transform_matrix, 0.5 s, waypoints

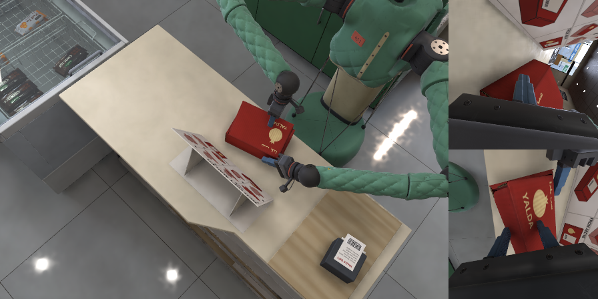R 700 -59 161, 14 4 -99, 95 26 15, 55. L 814 15 52, 13 -87 -47, 12 -45 88, 0. Base. Camera 1446 278 1499, -34 -26 -90, -69 72 5
right matrix: -0.265 0.953 0.144 0.700 0.964 0.262 0.039 -0.059 -0.001 0.149 -0.989 0.161; gripper: 0.055
left matrix: 0.984 0.119 0.133 0.814 0.173 -0.454 -0.874 0.015 -0.044 0.883 -0.467 0.052; gripper: 0.000
base: 0.000 0.000 0.000

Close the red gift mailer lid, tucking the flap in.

right matrix: -0.261 0.829 0.494 0.694 0.965 0.226 0.130 -0.061 -0.004 0.511 -0.859 0.136; gripper: 0.047
left matrix: 0.984 0.120 0.133 0.814 0.173 -0.453 -0.875 0.015 -0.044 0.883 -0.466 0.052
